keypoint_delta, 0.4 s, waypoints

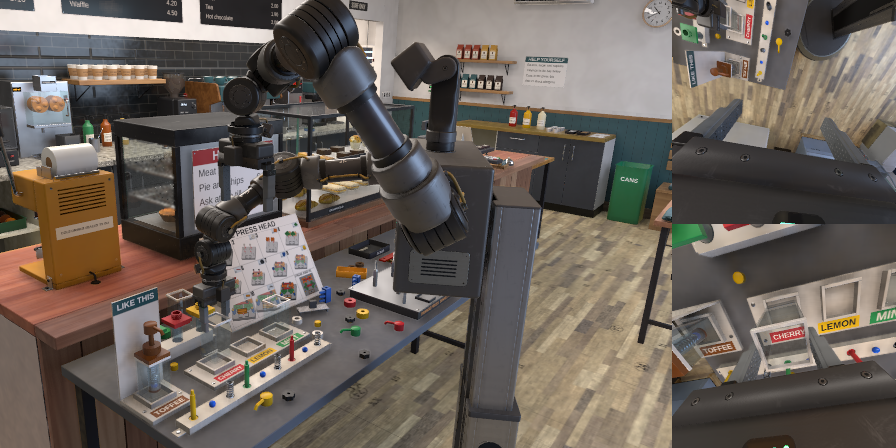R -304 711 1382, 0 100 0, 60 0 80, 60. L -173 292 1109, 0 100 0, 80 0 -59, 110. Base. Camera 856, 1 29 96, 100 -3 0

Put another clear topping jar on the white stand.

R498515502504499504498499496 B500500500
